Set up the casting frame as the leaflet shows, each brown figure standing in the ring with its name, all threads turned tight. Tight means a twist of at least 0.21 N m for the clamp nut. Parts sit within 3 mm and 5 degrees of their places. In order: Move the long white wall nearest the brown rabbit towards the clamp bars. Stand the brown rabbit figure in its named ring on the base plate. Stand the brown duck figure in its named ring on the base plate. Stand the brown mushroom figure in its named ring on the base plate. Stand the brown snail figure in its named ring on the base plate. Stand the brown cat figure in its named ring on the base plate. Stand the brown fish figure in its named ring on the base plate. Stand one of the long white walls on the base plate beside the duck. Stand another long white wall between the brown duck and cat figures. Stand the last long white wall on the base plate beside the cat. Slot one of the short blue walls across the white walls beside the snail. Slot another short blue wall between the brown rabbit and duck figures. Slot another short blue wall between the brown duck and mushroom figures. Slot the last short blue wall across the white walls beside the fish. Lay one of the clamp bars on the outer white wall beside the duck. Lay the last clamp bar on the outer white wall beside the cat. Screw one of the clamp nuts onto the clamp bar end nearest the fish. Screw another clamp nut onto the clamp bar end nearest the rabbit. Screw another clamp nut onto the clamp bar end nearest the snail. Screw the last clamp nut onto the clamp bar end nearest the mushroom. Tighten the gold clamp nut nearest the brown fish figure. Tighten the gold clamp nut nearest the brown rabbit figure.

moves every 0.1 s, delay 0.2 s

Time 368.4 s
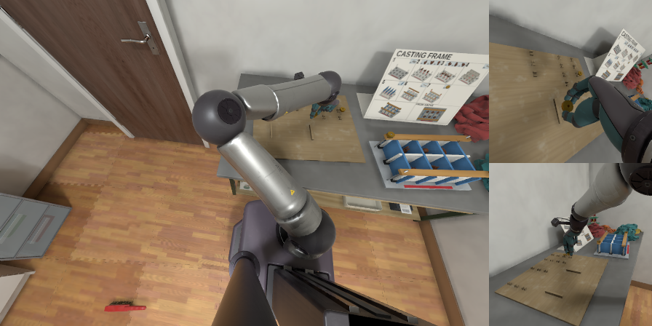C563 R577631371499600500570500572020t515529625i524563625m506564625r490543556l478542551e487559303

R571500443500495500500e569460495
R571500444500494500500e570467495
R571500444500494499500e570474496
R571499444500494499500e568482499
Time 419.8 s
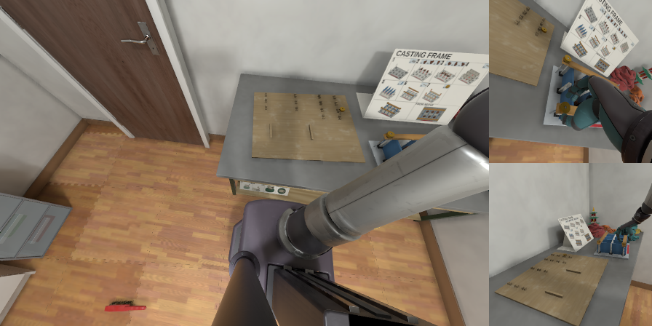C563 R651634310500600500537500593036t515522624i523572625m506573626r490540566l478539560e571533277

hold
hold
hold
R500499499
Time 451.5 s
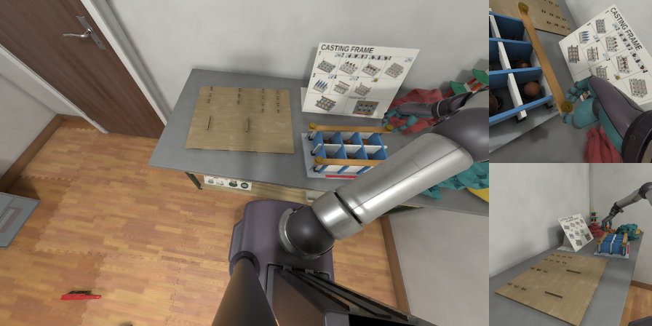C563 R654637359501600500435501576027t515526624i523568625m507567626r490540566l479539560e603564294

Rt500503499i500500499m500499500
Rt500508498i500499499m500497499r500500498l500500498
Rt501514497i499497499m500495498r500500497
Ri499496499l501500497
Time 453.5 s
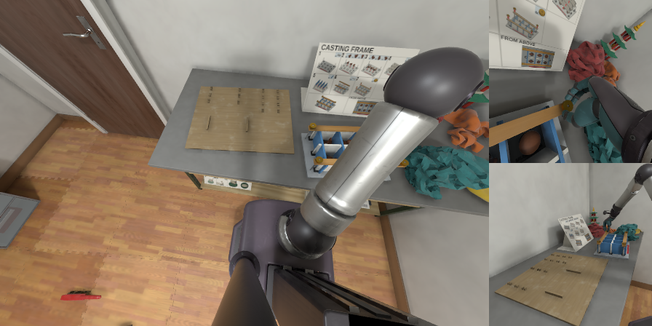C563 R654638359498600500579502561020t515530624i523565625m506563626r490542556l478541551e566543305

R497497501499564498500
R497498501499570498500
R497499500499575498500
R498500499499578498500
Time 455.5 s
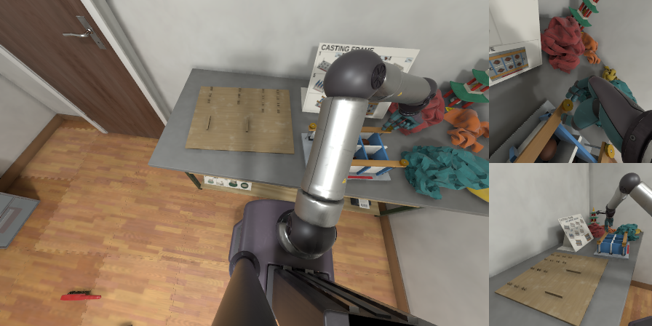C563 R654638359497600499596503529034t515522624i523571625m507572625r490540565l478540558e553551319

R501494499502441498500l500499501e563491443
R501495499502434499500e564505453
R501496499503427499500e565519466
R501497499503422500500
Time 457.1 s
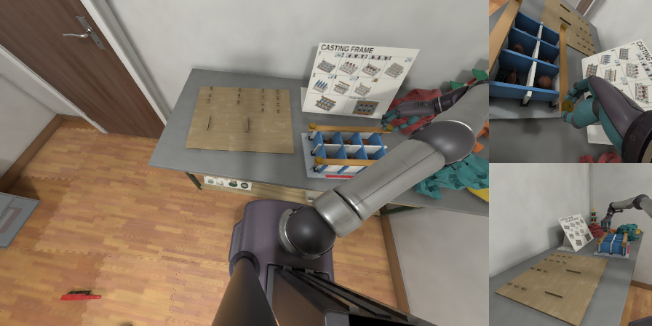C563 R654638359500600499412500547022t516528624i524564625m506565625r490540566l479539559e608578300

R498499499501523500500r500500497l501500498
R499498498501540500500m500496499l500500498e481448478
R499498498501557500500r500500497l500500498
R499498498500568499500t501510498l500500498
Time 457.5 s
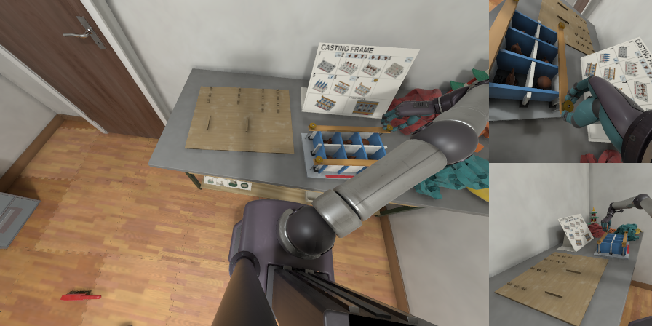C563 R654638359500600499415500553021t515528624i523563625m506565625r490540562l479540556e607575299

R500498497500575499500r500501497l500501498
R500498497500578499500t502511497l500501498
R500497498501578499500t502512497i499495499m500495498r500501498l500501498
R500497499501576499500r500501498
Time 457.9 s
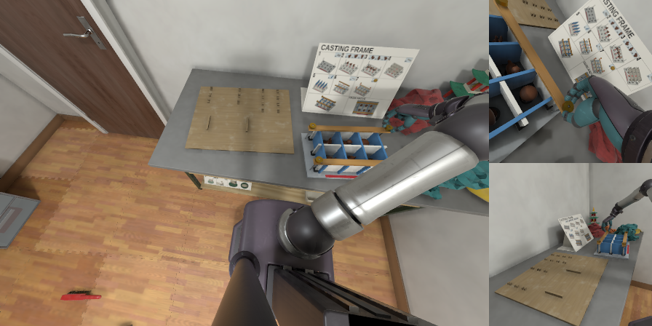C563 R654638359500600499466501594020t514528624i524563625m506565625r490540559l479540553e597555292

R500496499501570499500l500501499e435479531
R500496500501563498500i499494498m499494498r499501499
R500496500500557498500t502511497r499502499
R500496500500552498500
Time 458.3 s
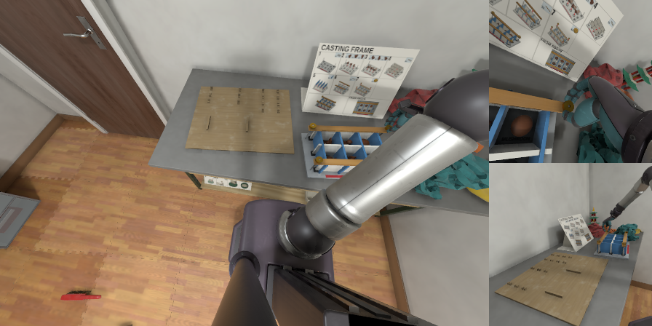C563 R654638359498600499547502588020t514530624i524563626m507565625r490541556l478541551e578543294

R500496500500551498500
R499495500499552498500
R499496500499558498500
R498497500499565498500
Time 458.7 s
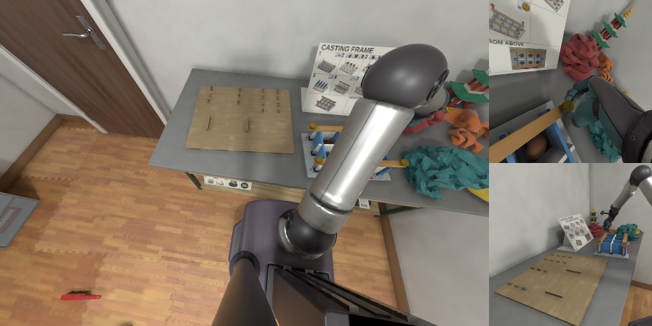C563 R654638359498600500588501547020t515530624i524564625m506566625r490543556l478542551e559546311

R498498499500571498500
R498499498500576498500
R498500497499579499500
R499499497499580499500
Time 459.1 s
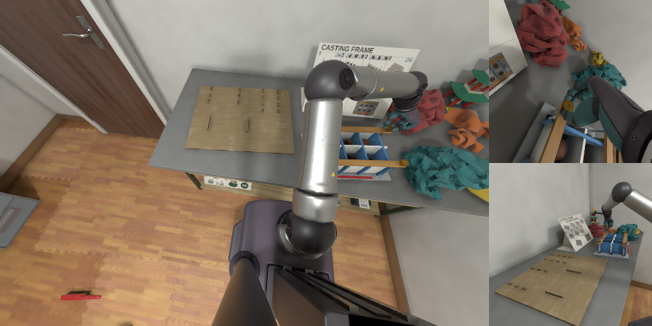C564 R654638359499600500598501482020t515530624i524564626m506566625r490543556l478542551e545566332

R499499497499570500500t500505499i499496499m500496499
R499498497499550500500t499500500i500501500m500500501
R498498497499518501500t500498500i500503500m500503500e524513498
R498497497500483501500t500497500i500505500m500505500
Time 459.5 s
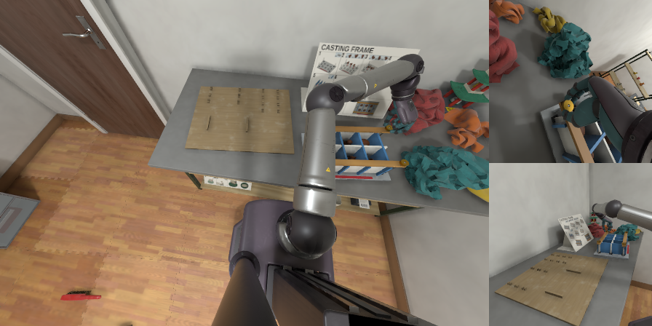C564 R654638360501600501553500415020t516530624i524564625m506566625r490543556l478542551e558586339

R497497497500454501500t500494500i500507500m500506500r500499502l500499501
R497497498500435500500t500494500i500505500m500503500r501497503l500500503
R497498498499425500500t500496500r500499505l500499503e442449487
R498499499499422499500t500499500r500499503l501498506
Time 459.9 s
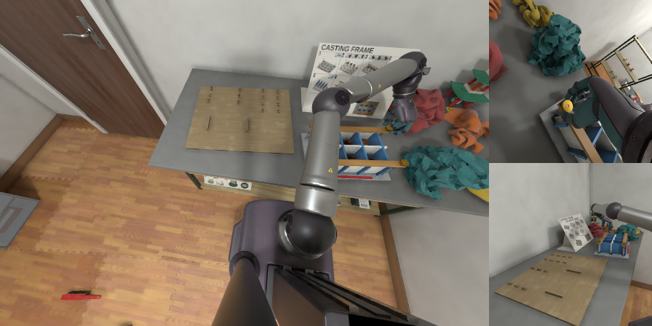C563 R654638359500600501552501415029t515526625i524569626m506570626r490543556l478542551e558586339

R498499499499423499500r500501505
R499498499500428498500r500499505l500500503
R499497499501433498500r500499505l500500502
R500496500501440498500
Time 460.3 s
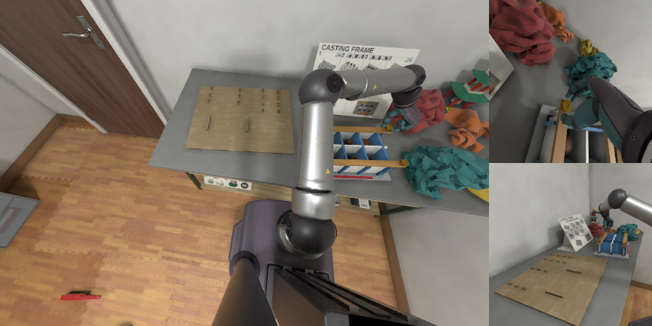C563 R654637359498600500598502479034t515522625i524572626m506571626r490541561l479539557e545568333

R500495500501445498500
R500495501501447498500l501500501
R500495500502445498500e561480438
R500495500502439499500
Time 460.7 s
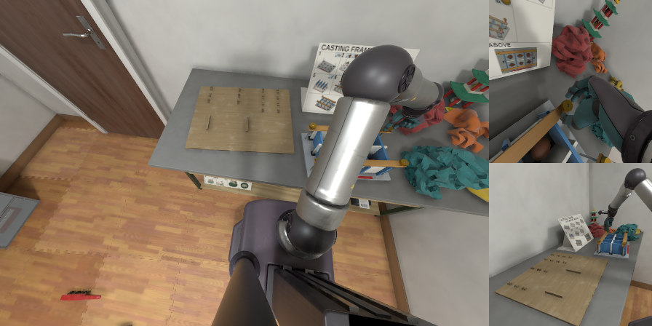C563 R654638359498600498589503545034t515522625i524572626m506571626r490540566l478539559e559547313

R500495499503432499500
R500496499503426500500
R501497498503421500500
R501498497503419501500
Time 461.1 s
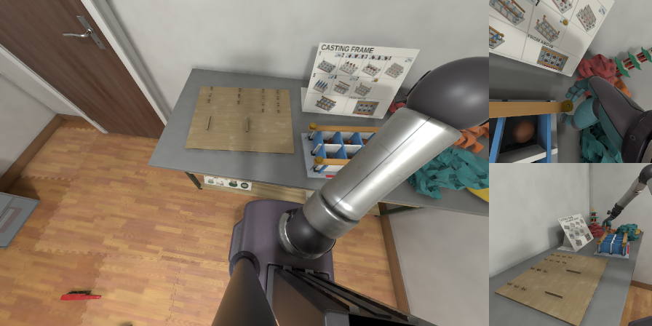C563 R654637359499600497546503589034t515522625i524572626m506571626r490540566l479539559e578543296

R500499495503419501500t500506500i500494500m500494500
R500500496502425501500
R499501498501431501500i500494500m500494500
R499502500501446501500t500505500i500495500m500496500
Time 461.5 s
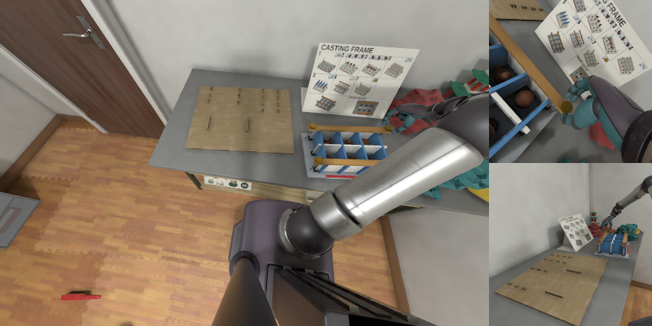C563 R654637359501600498463502593032t515523625i524571626m506570626r490540566l479539559e597556292

R498501500500465501500t500504499i499498499m500498499r500500499
Rt500508498i499496499m500496498r500500497l500500498
R498500498t500512496i499495498m500495497
Rt500510497i499496499r500500497l501500497
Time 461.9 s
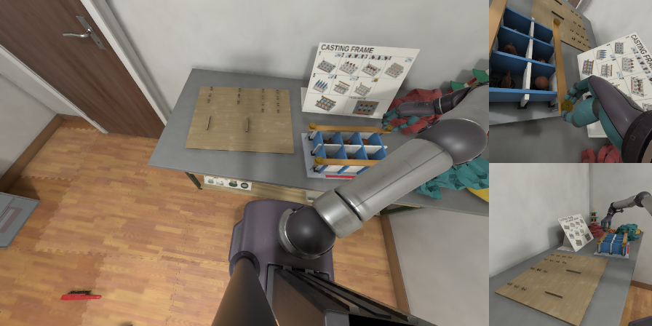C563 R654638359501600500415500553022t516528625i524565626m506565626r490540566l479539559e607575298

Rt500508498m500496499r500500497
Rt501509498r500500497l501500498
R499499499500509500500t501511497i500496499m500495498r500500497l500500498
R498499498500527500500r500500497l500500498e487463486
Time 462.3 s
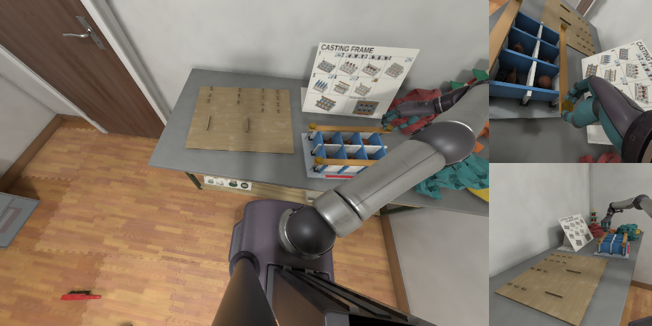C563 R654638359500600500412500547020t515529624i523564625m506565625r490540563l479540557e608578299

R498499498500544500500l500500498
R498498497501559499500r500501497l500501498
R499498497501570499500
R499498497501577499500
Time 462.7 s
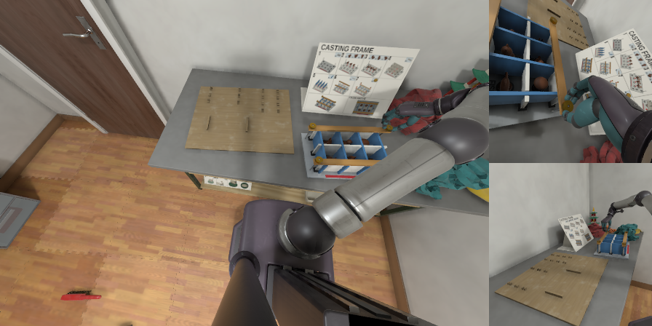C563 R654638359500600499424500565020t514529624i524564625m506564625r490540559l479540554e605570296

R499498497501580500500t503511497r499501499l500501498
R499497498501578499500e438455506
R499496499501576499500
R499496500500569499500r500502499
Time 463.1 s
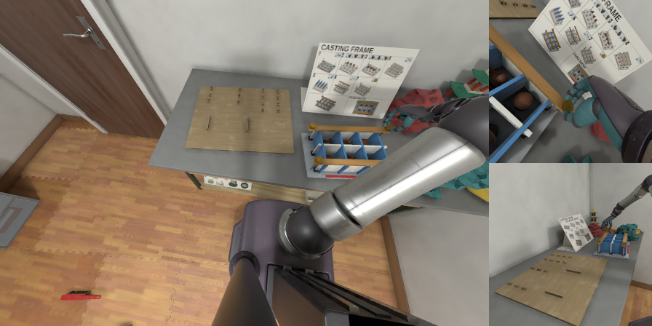C563 R654638359500600499491501600020t514530624i524564625m506565625r490541557l479541552e592550290

R499496500501563498500
R499496500501556498500
R499495500501552498500
R499495501500552498500
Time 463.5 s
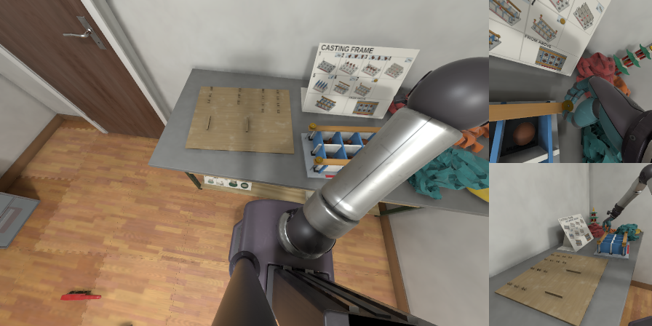C563 R654638359498600499563502578020t515530624i524565625m506565625r490542556l478541551e573542299

R498495501500554498500e435550570
R498496501500560498500t501510497i498494498e441568572
R497497501500566498500t501508498
R498498500500572498500t501507498i499495498m500495499
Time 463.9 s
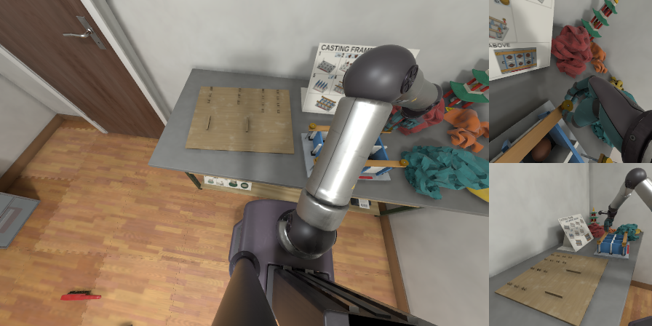C563 R654638359498600500595502531020t516530624i524565625m506565625r490543556l478541551e554550318

R498499499499576498500
R498499498499579498500t501508498i499494499
R499499498499580499500
R499499498499566500500t500504499i499497499m500497499
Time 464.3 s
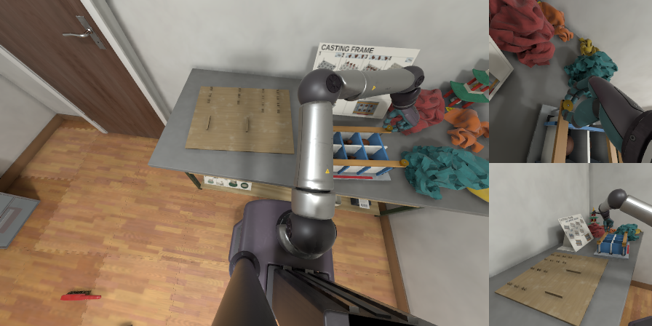C563 R654638359499600501591501459020t516530624i524565625m506565625r490543556l478541551e546574336

R500498498499545500500t500499500i500500499m500501500
R499497498499511501500t500497500i500503500m500503500
R498497497500477501500t500495500i500505500m500505500e472490503
R498497497500449501500
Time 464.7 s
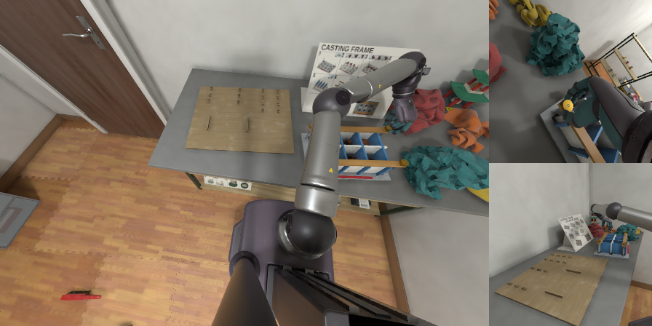C563 R654638359501600500539500408021t516530624i524566625m506566626r490543556l478541551e563588338

R497498497500432500500t500496500i500502500m500503500r500499502l500499501
R498498497500424499500i500501500r500497503l501497503
R498499498500422499500r500498506l501498505
R499498499499424498500t500498500r500499504e495423455
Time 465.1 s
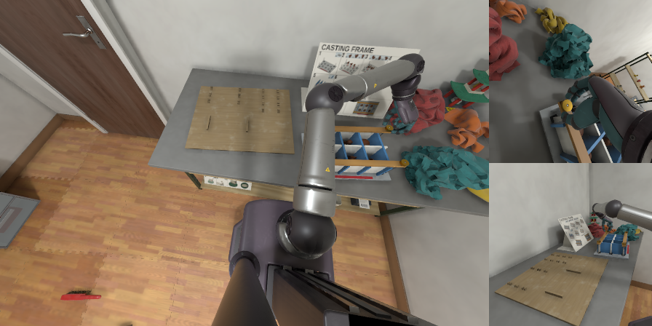C563 R654637359499600501570501428031t516525624i524570625m506570626r490543556l478541551e552582339

R499498500500429498500m501500500r500500503
R500497500500435498500r500500502l500501503
R500496499501441498500r500500502l500500504
R501495499501446498500r500500502l500500503e557456432
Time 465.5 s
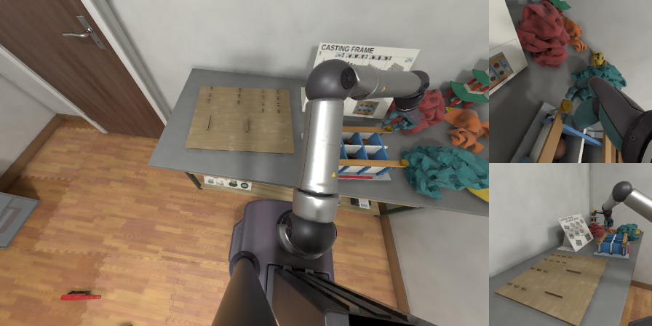C563 R654637359498600500600502502033t515523624i524571625m506571626r490540562l479539556e547560327

R500494500502447498500r500500502e559470435
R500495500502445498500r500500502e561484441
R501495499502438499500r500500502
R501495499502431499500
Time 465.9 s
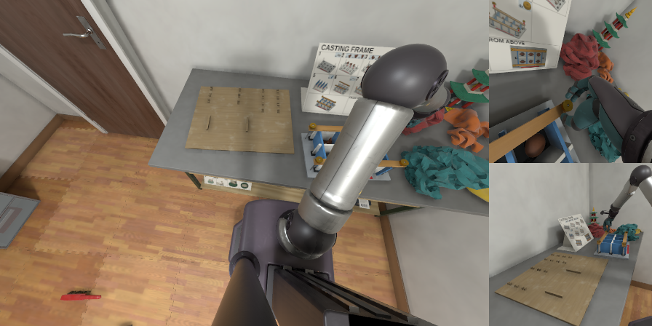C563 R654638359498600498580503559034t515522624i524571625m507571625r490540564l478539559e564544307

R501496498503424500500
R501497497503420500500
R501499495503419501500
R501500495503421501500t500508501i499496501m500495500
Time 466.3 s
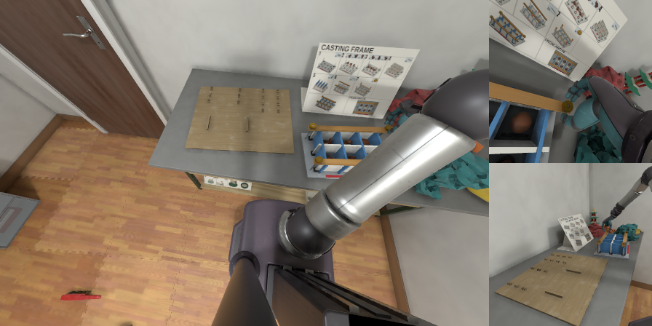C563 R654637360500600497523503597034t515522624i524571625m507571625r490540566l479539559e583545293

R501501497502426501500t500509501
R500501499501432501500t499504500i500495500m500494500
R499501499500449501500m500499499
R498501500500469501500t499505498i500497499m500498499r500500499
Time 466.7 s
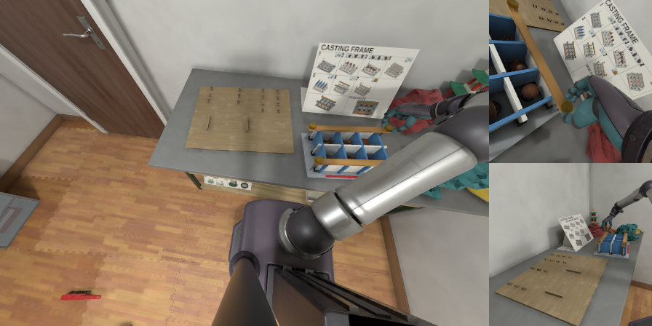C563 R654637359501600499441501581026t516527625i524568626m507567626r490540566l479539559e602562293

R498500499t501511497i499495498m500497498r500500497l500500498
Rt501512497i499494498m499495498l501500497
Rt500508498i499497499m500497499r500500497
Rt500509498i500497499r500500497l501501498
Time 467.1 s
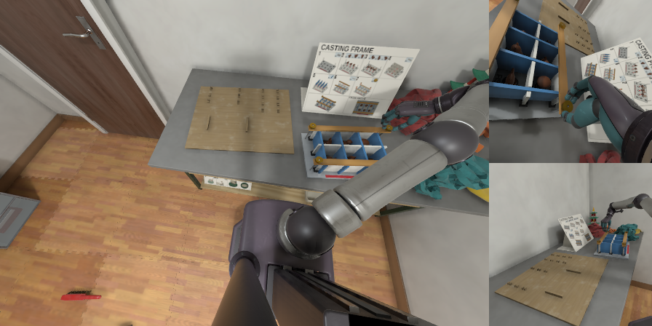C563 R654638359500600500412501548022t515528624i524565625m507565625r490540565l478539559e608577299

Rt500508498r500500497l501500498
R499499499500513500500r500500497l500500498e493482494
R499499498500531500500r500500497l500500498
R498498497501549500500l500500498
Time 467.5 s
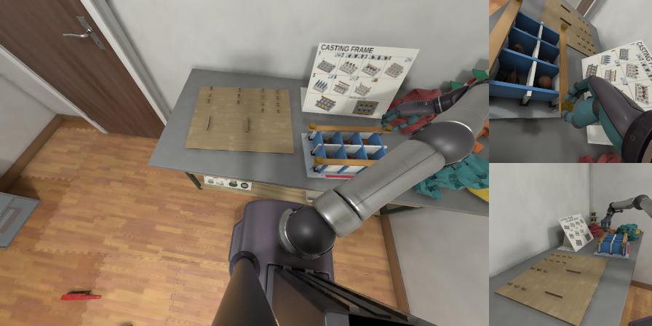C563 R654638359500600500412500547021t515529624i524565625m506565624r490540561l479540556e608578300

R498498497501562500500t501508498r500501497l500501498
R499498497501571499500t502509498l500501498
R499498497500576499500t503510498i499496500m499496499
R499497497500578499500t503512497i499496499r499501499l500501499e441447496
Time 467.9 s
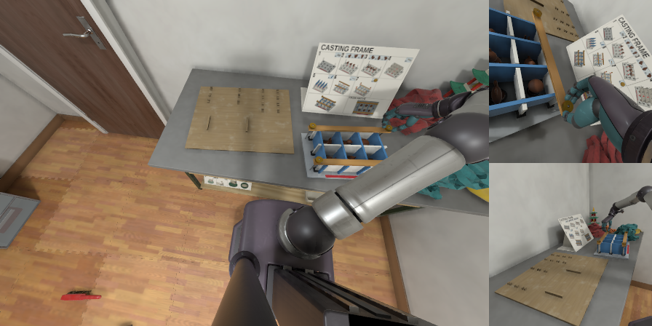C563 R654638359500600500439500579021t514529624i524564625m507565625r490540558l479540553e602563294

R499497498501578499500i499495499l500501499
R499496499501575499500t503512497i499494498m500494498r500501499
R499496500501568499500r500502499
R499496500501561499500
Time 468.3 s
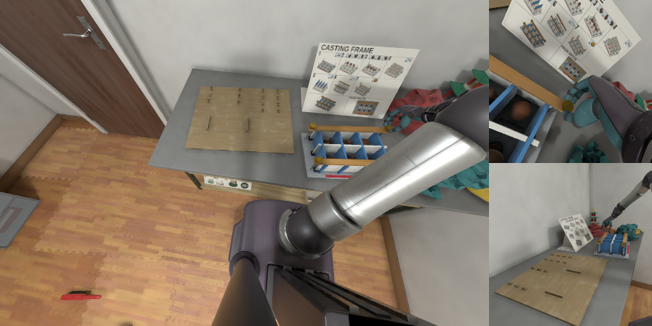C563 R654638359499600499516502599020t514530624i524565625m506565625r490541557l478541551e586546291

R499496500501554498500
R499496501500551498500e435522562
R499495501500550498500e435536567
R499495501499553498500
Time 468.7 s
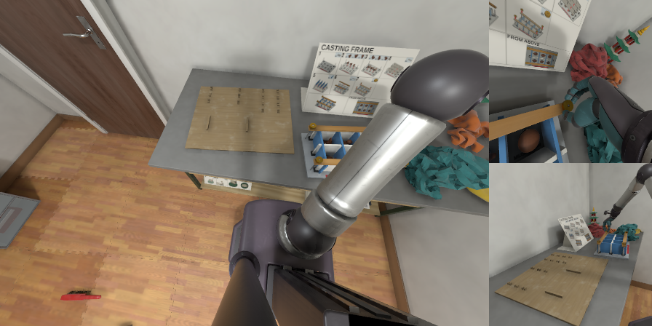C563 R654638359498600500576502565020t515530624i524565625m506565625r490543556l478542551e567543303

R498496501499560498500
R498497501499567498500
R498498500499573498500t501508498m500495498
R498499499499577498500t501507499i499494499
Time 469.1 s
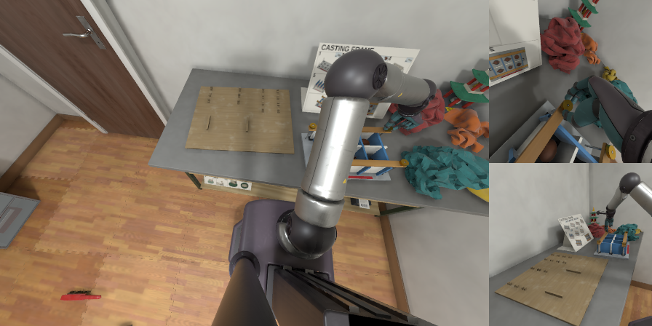C563 R654638359498600500599502513020t515530624i524566625m506565625r490543556l478542551e549556324

R498499498499578498500t502508498i499493499
R499499498499573499500t502506499i499496499m500496499
R499499498499555499500t501502500i500499500m500499500
R500498499499529500500t501499500i500502500m500502500
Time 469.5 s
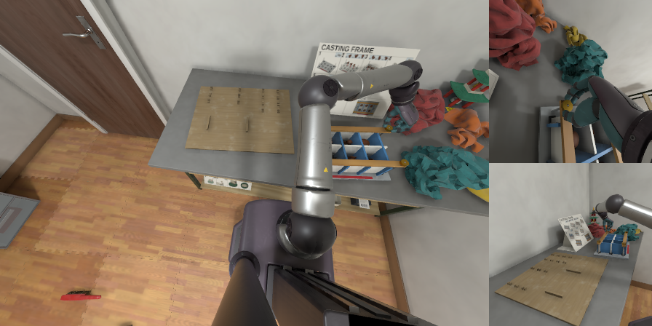C563 R654638359499600501578501438020t514530624i524565625m506565625r490543556l478542551e549580338

R499498498500491501500t502497500i500505500m500504500e491498501
R499498498500459501500t502495500i500506500m500505500r500499501l500500501
R498497498501436501500t502494500r500498504l500498504
R498498498500426500500t501496500i499502500m500503500r500499503l500499503
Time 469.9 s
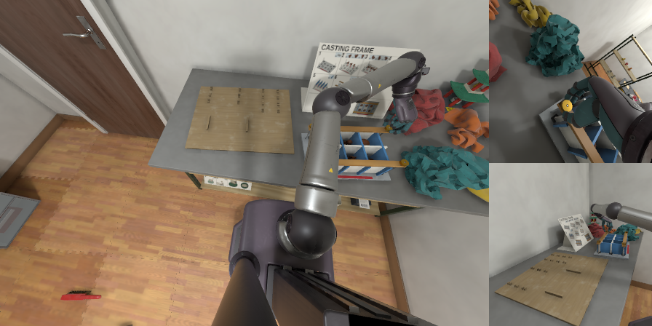C563 R654638359501600499547499412025t514527625i524567626m506567625r490543556l478542551e560587339

R498498498500423499500r500499506l501498505
R498499499500424498500l500500503
R499498499500430498500r500500502l500500503
R499497500500437498500r500500502l500500502e539431436
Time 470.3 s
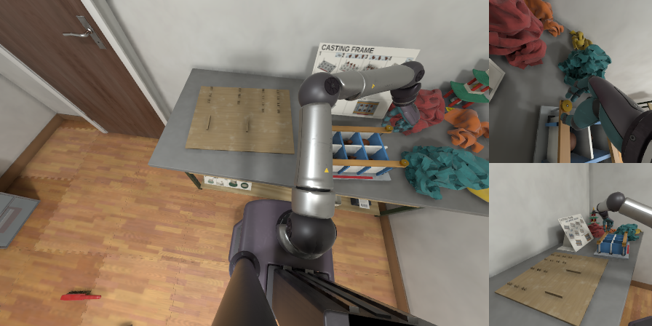C563 R654637359498600501593502464034t515522624i524571625m506571625r490541560l478540554e546572335

R500496500501443498500r500500502
R500495500501447498500
R500495500501448498500r500500502l501500501
R500494500502447499500e559483441
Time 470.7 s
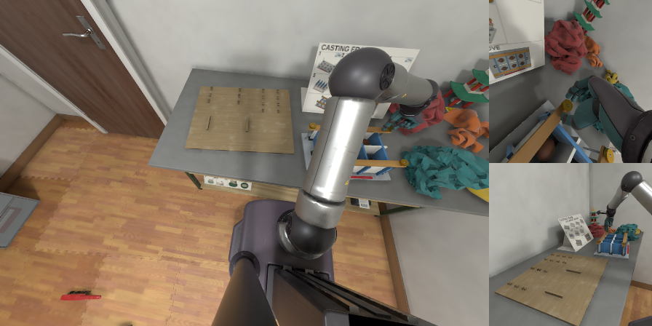C563 R654638359498600499594502534034t515522624i523571625m506571625r490541564l478540558e555549317

R501495499502440499500r500499501e562496447
R501495499502433499500r500499501l500499501e564509457
R501496498503426500500e565522469
R501497498503422500500
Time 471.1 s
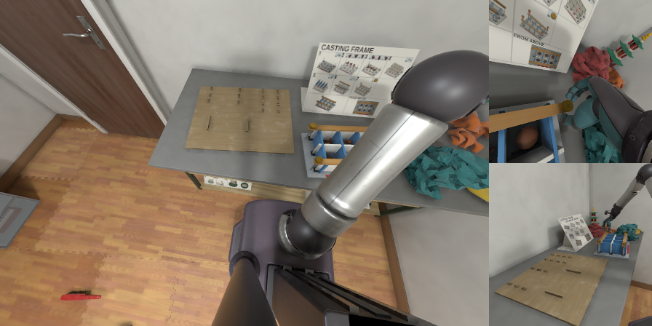C563 R654637359499600497560503580034t515522624i523571625m506571625r490541565l479540559e573542299

R501498497503420501500
R500499496503421501500t500505500i500495500m500495500
R500500496502426501500
R500501498501431501500t500505500i500495500m500495500
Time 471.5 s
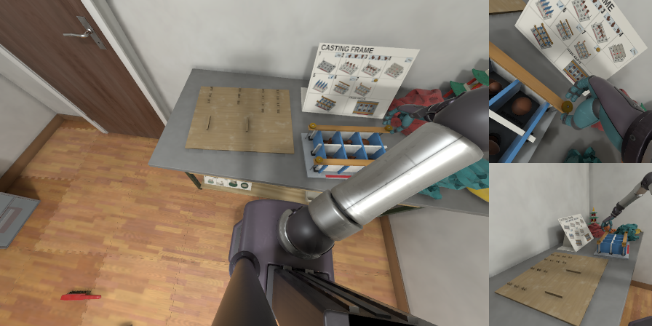C563 R654637360501600498483502599034t515522624i523571625m506571625r490540566l478539560e592551292

R499501499501445501500t500505500i500495500m500495500
R499500500500465501500i500496500m500496500
Rt500504499i500498499m500499499r500500499
Rt500509497i499496498m500498498r500500497l501501498
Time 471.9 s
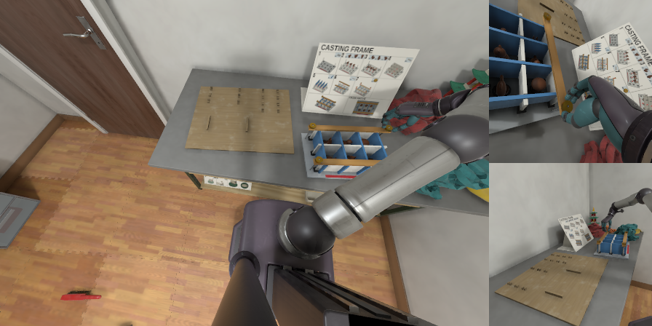C563 R654638359501600500420501560023t516527625i524566626m506566625r490540566l478539560e606572297

Rt500512496i499495498m500496498
Rr500500497l501501497
Rt500507498i500496499m500496499r500500497
R498498499501509500500r500500497l500500498
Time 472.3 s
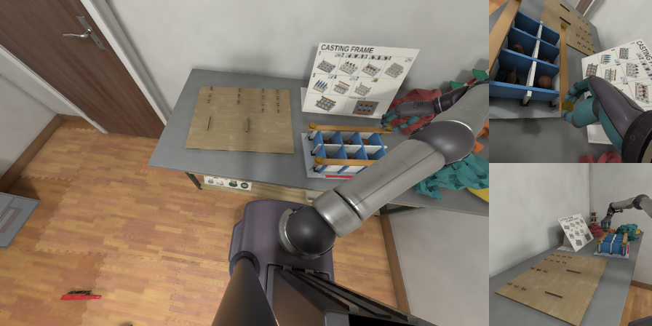C563 R654638359500600499412501548021t516529624i523564625m506565625r490540564l479539559e608578300

R498498498501527500500r500500497l500500498
R498498498501545500500r500500497l500500498
R499498497500559500500e468435474
R499498497500566500500t502509498r500501497l500501498
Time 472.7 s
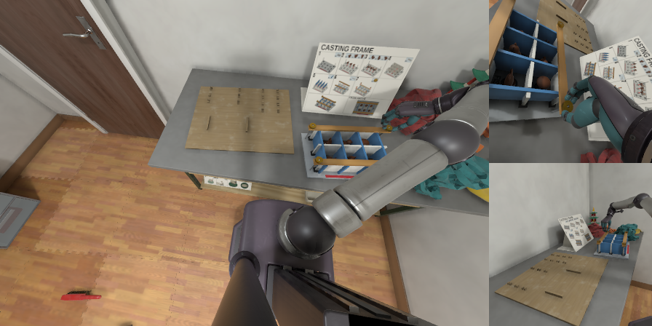C563 R654638359500600500417500555021t515529624i524564625m506565625r490540561l479540555e607574298

R499498497500570500500t505510498m500496499l500501498
R499497497500572499500t507512497i499496499l500501498
R499497498500573499500t509513497m499495498r499501499l500501498
R500497499500572498500t505510498
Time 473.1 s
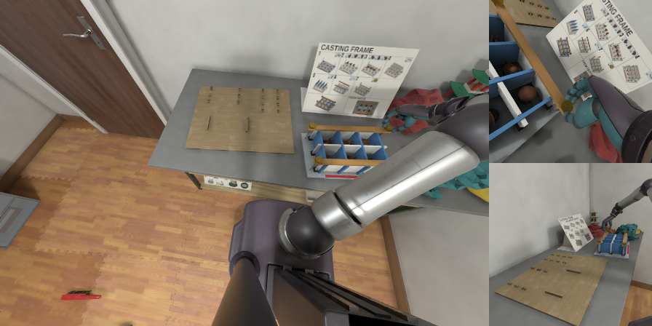C563 R654638359499600499468501595020t510529624i524563625m507565625r490541558l478541553e596555291

R500497499501567498500t505511497m499492497r500501499
R500497500501561498500t506511497i498496499r500502499
R499497500501554499500i498494499m500494498e440501546
R499497501501549499500t508511498
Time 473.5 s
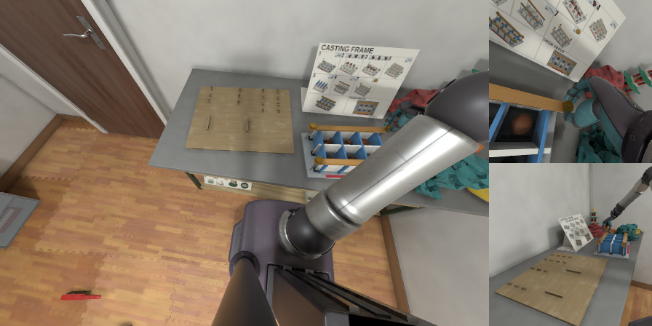C563 R654638359499600498543502590020t512530624i524564625m506565625r490542556l478542551e579543294

R500496499500546498500
R500497499500546498500t504510498i499496499m500491497
R500497499500549499500
R501497498500549498500t502506498i499498499m500493498
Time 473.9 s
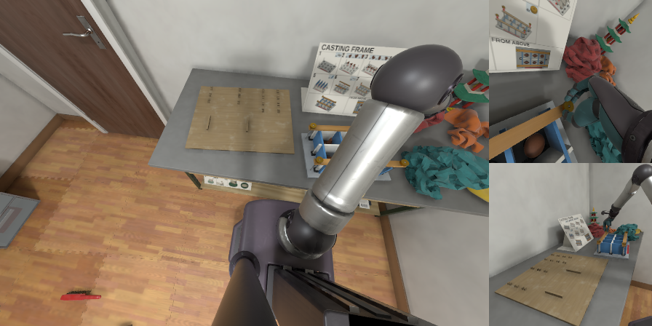C563 R654638360499600500585501553020t515530624i524563625m506567625r490543556l478542551e562544308

R501498496499540498500t497499500i500501500m500498499
R500499495499522498500t497496500i500503500m499501499
R500499497499492500500t497495500i500503500m499504500
R500498498499467501500t498493500i500507500m500507500r500499501l500500501
